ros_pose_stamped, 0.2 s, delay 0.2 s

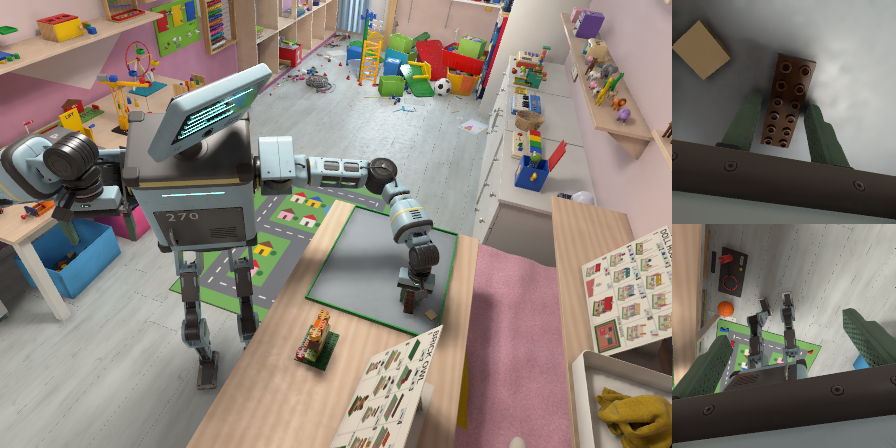R 400 -164 425, 0 0 -100, 0 -100 0, 110. L 356 656 19, -1 0 -100, -40 -92 1, 43. Base. Camera 1150 167 1081, -73 19 -65, 19 98 8
right_pose: {position: {x: 0.3995, y: -0.1639, z: 0.4255}, orientation: {x: -1.000, y: 0.000, z: -0.001, w: 0.001}}
right_gripper: {position: 0.1100}
left_pose: {position: {x: 0.3565, y: 0.6557, z: 0.0190}, orientation: {x: 0.979, y: -0.205, z: -0.004, w: 0.003}}
left_gripper: {position: 0.0434}
base: {forward: 0.0000, left: 0.0000, turn_left: 0.000}

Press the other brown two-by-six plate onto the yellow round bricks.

right_pose: {position: {x: 0.3996, y: -0.1639, z: 0.4254}, orientation: {x: -1.000, y: 0.000, z: -0.001, w: 0.001}}
left_pose: {position: {x: 0.3564, y: 0.6557, z: 0.0179}, orientation: {x: 0.980, y: -0.201, z: -0.004, w: 0.003}}
left_gripper: {position: 0.0034}
base: {forward: 0.0002, left: 0.0000, turn_left: 0.000}
